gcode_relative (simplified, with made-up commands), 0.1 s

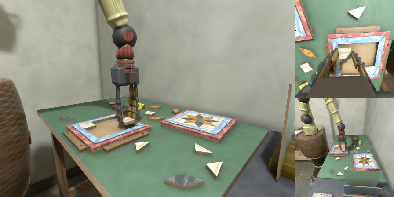R 495 -107 879, 0 2 -100, -100 -6 0, 44. Camera 205 -588 1059, 62 76 -20, 77 -63 0

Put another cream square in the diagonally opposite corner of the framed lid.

G91 G1 X-0.1 Y-1.2 Z-0.8 A0.0 B0.0 C0.0 S40.6
